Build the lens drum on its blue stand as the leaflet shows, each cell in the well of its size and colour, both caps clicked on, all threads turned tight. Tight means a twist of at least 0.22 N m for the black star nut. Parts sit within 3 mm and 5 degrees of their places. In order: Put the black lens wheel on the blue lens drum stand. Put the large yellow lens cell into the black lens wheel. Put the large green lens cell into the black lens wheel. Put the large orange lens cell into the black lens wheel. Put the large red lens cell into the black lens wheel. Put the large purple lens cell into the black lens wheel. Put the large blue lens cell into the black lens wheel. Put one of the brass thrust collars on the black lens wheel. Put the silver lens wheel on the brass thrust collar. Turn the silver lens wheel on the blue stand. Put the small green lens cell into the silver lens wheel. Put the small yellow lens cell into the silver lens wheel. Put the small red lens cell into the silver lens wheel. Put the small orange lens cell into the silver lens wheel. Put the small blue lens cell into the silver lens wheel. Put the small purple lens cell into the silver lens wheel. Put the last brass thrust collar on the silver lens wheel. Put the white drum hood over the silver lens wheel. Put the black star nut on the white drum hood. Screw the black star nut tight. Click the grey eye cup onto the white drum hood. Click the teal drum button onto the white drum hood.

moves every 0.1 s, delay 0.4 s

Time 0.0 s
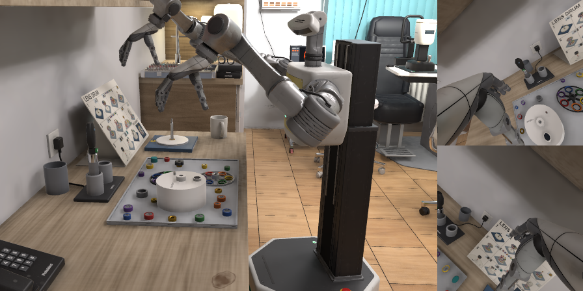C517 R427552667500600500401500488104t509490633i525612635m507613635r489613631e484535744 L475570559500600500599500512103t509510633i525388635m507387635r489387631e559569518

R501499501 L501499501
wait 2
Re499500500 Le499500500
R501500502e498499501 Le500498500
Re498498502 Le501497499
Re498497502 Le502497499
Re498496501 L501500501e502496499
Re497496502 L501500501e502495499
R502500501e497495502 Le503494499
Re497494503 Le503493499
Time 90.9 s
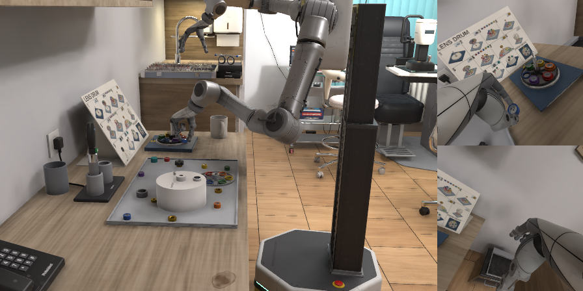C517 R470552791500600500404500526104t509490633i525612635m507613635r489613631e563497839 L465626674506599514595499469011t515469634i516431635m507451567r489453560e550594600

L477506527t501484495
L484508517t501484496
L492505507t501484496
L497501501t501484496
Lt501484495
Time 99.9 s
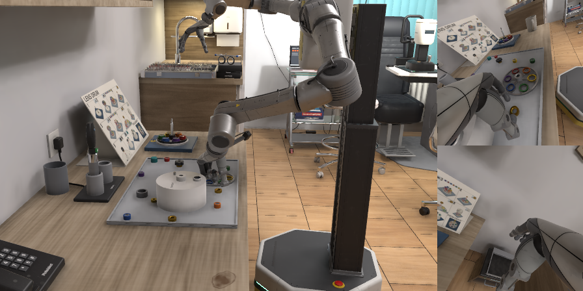C517 R469552790500600500404500526104t509490633i525612635m507613635r489613631e563497839 L501637580520598508557495418018t516474622i517425624m507454580r489457571e581550546

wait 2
L501505501
L501511502
L501513502
L501512501
L501508500500500500500
L501505500
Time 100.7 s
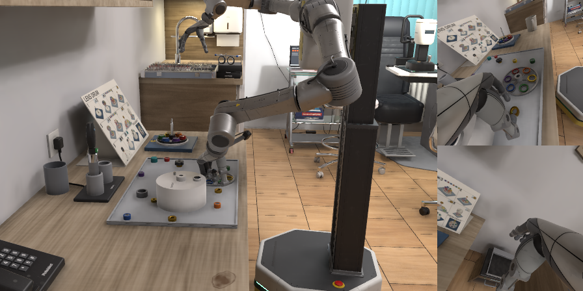C517 R470552790500600500404500526104t509490633i525612635m507613635r489613631e563497839 L501638580520598507557495418018t516474622i517425624m507454580r489457571e581550546

hold
hold
hold
Lt500496500i500504500
Lt501495500i501505500
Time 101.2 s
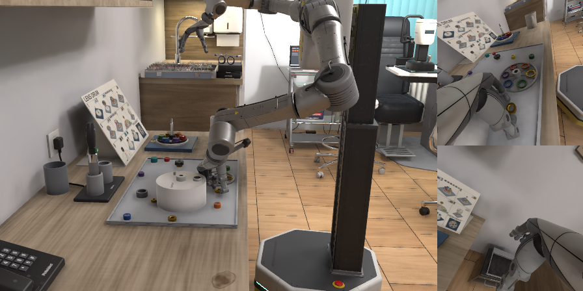C517 R469552790500600500404500526104t509490633i525612635m507613635r489613631e563497839 L501643581520598508557495418018t516474622i517425624m507454580r489457571e580554548

Lt501495500i501505500
Lt501495500i501505500
Lt501495500i500505500
Lt501495500i500505500
Lt500498499i500502499
Lt500496498i501505497m500499498r500500498
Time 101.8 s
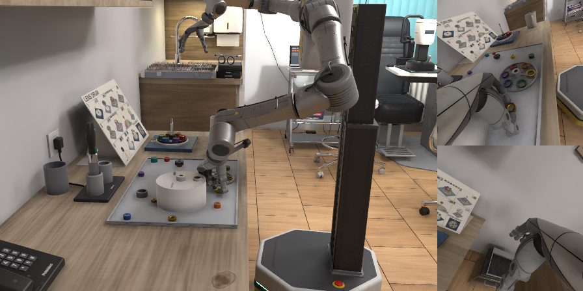C517 R469552790500600500404500526104t509490633i525612635m507613635r489613631e563497839 L501644581520598508557495418012t516469622i518429624m507454580r489457571e580554548

Lt500495498m500500496r500500497
Lt500495499i501505498r500500497
Lt500495499m500500497r500500497
Lt500495499m500500497r500500497
Lt500495499m500500497r500500497
L501498500t500495499m500500497r500500497
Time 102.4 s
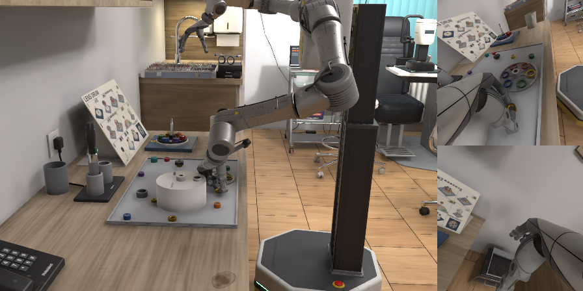C517 R469552790500600500404500526104t509490633i525612635m507613635r489613631e563497839 L501643581520598508557495418007t517466622i519433623m507453577r489457569e580554548

L501493501
L500485503t500495499m500499497r500499498
L499477506
L496474515t500497498i500503499r500498499
L492475528t500497499i500502500m500500501r500499500
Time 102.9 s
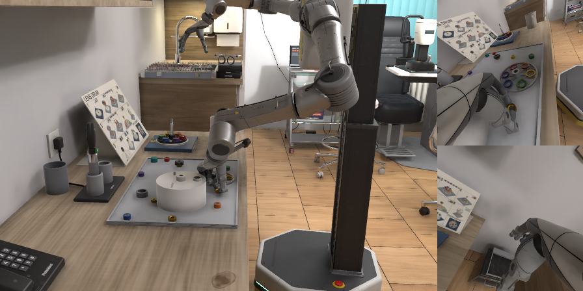C517 R469552790500600500404500526104t509490633i525612635m507613635r489613631e563497839 L501643581520598508557495418006t517466622i519433623m507453572r489456564e580554548

L487478540t500497499m500500502r500500501
L484482548t500498499m500500503r500501502
L483486552t500497499i501504498
L483488553
L483489553
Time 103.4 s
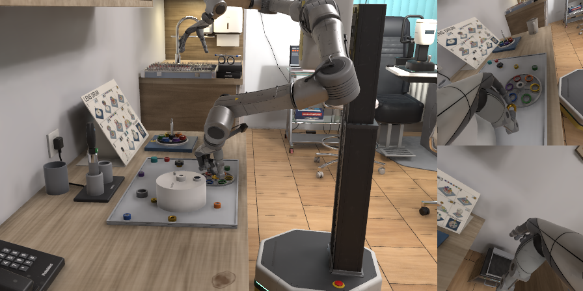C517 R470552790500600500404500526104t509490633i525612635m507613635r489613631e563497839 L498632589520598507557494418007t517466622i518433624m507452571r489455563e579549546

L484489554
L484489553
L483489553
L483489553
L483489554500500501500
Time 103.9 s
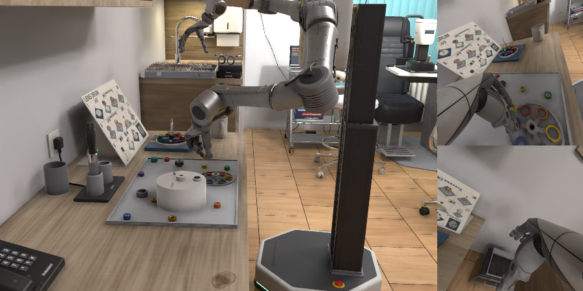C517 R469552790500600500404500526104t509490633i525612635m507613635r489613631e563497839 L487626615520598507557494418007t517466622i519433624m507452573r489456565e567556550

L483489553
L483489552e467520538
L483489552500499500500
L483489553
L483489553t500496499
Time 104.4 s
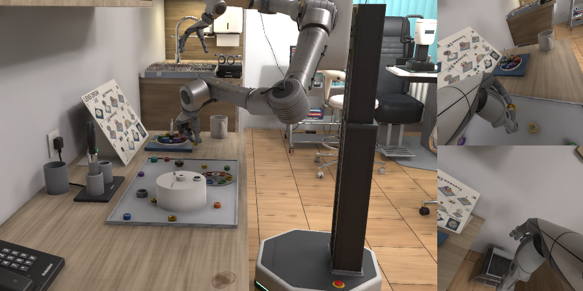C517 R469552791500600500404500526104t509490633i525612635m507613635r489613631e563497839 L477621642520598507557494418007t517466622i519433624m507452573r489456565e551566562

L483489552499500501500t500495499i500504499m500500499
L483489552t500495498i500505498m500500498r500499499
L483488552t500495498r500499498
L483489552t500495499m500500498
L483490553t500495499i501506498
